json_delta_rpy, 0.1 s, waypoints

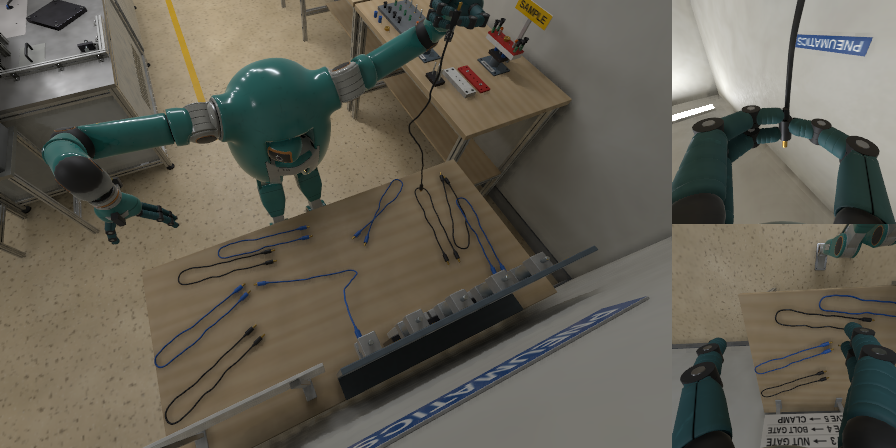R 312 -463 257, 1 0 -100, 0 100 0, 126, tips 0 -75 146, 12 74 147, -12 74 147. L 347 316 636, 68 -72 14, 73 68 1, 6, tips 0 14 130, 12 -8 130, -12 -10 131. Base. Camera 835 -158 974, -42 20 -88, 40 92 2

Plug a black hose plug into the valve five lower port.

{"right": {"position": {"x": 2.9, "y": -1.6, "z": -1.5}, "rotation": {"roll": 0.1, "pitch": 0.3, "yaw": 0.0}}, "left": {"position": {"x": 5.1, "y": -2.6, "z": -0.3}, "rotation": {"roll": 0.1, "pitch": 0.2, "yaw": -0.1}, "grip": 0.00, "thumb": {"thumb_x": 0.0, "thumb_y": -13.7, "thumb_z": -9.2}, "index": {"index_x": 0.0, "index_y": 11.8, "index_z": -8.9}, "middle": {"middle_x": 0.0, "middle_y": 12.2, "middle_z": -7.3}}, "base": {"forward": 77.4, "left": -31.6, "turn_left": 0.0}}
